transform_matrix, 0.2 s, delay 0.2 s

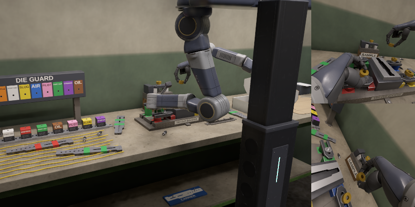R 589 -76 203, 19 3 -98, 78 60 17, 24, tips 14 25 124, 23 64 125, 6 65 125, -10 43 56, -22 42 51. L 451 109 111, 29 -76 -58, -95 -17 -25, 20, tips 15 -29 124, 23 -60 125, 6 -67 125, -10 -43 56, -22 -41 51. Base. Camera -778 804 518, 85 -45 -27, -46 -89 1
right matrix: -0.592 0.783 0.190 0.589 0.801 0.597 0.035 -0.076 -0.086 0.173 -0.981 0.203; gripper: 0.024; thumb: 0.014 0.025 0.124; index: 0.023 0.064 0.125; middle: 0.006 0.065 0.125; ring: -0.010 0.043 0.056; little: -0.022 0.042 0.051
left matrix: -0.092 -0.954 0.287 0.451 -0.627 -0.168 -0.761 0.109 0.774 -0.250 -0.582 0.111; gripper: 0.020; thumb: 0.015 -0.029 0.124; index: 0.023 -0.060 0.125; middle: 0.006 -0.067 0.125; ring: -0.010 -0.043 0.056; little: -0.022 -0.041 0.051
base: 0.000 0.000 0.000

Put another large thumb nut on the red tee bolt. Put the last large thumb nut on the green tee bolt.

right matrix: -0.592 0.783 0.190 0.589 0.801 0.597 0.033 -0.076 -0.087 0.172 -0.981 0.203; gripper: 0.009; thumb: 0.016 0.046 0.118; index: 0.022 0.054 0.122; middle: 0.006 0.055 0.122; ring: -0.011 0.043 0.056; little: -0.021 0.041 0.051
left matrix: -0.092 -0.954 0.286 0.451 -0.627 -0.167 -0.761 0.110 0.774 -0.250 -0.582 0.105; gripper: 0.005; thumb: 0.015 -0.047 0.118; index: 0.023 -0.056 0.123; middle: 0.005 -0.053 0.119; ring: -0.010 -0.042 0.056; little: -0.021 -0.041 0.051
